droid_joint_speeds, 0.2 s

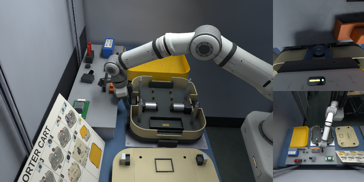R joints 9 62 61 -5 73 164, 690 -124 55, -29 -4 -96, 14 -99 0, 35. Torso joints 577. Base. Camera 577 647 769, 8 -77 -63, -99 -14 6

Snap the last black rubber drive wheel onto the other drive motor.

[0.00, 0.00, 0.01, 0.00, 0.00, 0.00, 0.69, 0.000, 0.000, 0.000, 0.00]
